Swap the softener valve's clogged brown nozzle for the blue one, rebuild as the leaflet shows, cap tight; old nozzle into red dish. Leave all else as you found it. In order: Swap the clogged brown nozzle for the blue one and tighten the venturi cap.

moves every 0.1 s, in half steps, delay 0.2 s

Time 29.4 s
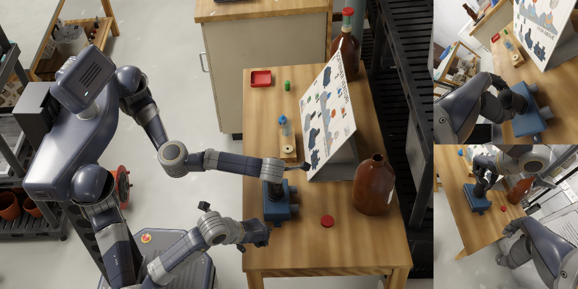C548 R490823441500600500584500555049t515515624i524579626m506579625r490540566l478539560e410809393 L511837505501600501510501401044t515483625i524425625m506425625r490457556l478458551e436787497

L498500502498546500500t501503500i500495500m500496500e456508474
L498500500498586500500t499506500i500495500m500495500r500502504l501502502
L496498501500606500500t499504500m500496500r500501503l501503503e395524461
L496496503502608500500r500502507l500502505e403506470
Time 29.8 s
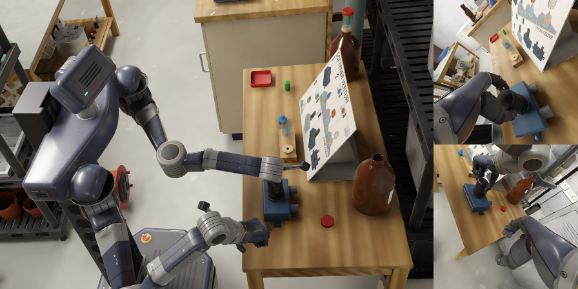C548 R490823441500600500584500555049t515515624i524579626m506579625r490540566l478539560e410809393 L511837505500600500498500400051t516486625i524420625m507421626r490457556l478458551e432788495

L498498502502602498500r500500504
L500498502500594498500r500500504l500500503e445472486
L500498502500586498500r500500502e470452490
L498498502500578498500r500500502l501500502
